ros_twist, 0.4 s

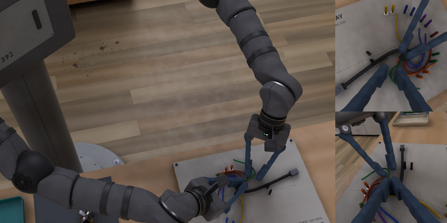R 686 191 26, 15 84 -51, 98 -18 0, 0. L 688 250 19, 16 -39 -91, -92 -40 0, 14. Camera 934 -303 1160, -40 39 -83, 71 71 -1

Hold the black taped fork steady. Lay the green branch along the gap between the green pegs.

right_twist: {linear: {x: 0.000, y: 0.000, z: 0.000}, angular: {x: 0.00, y: 0.00, z: 0.00}}
right_gripper: {position: 0.000}
left_twist: {linear: {x: -0.009, y: 0.015, z: -0.002}, angular: {x: 0.12, y: 0.09, z: 0.69}}
left_gripper: {position: 0.017}
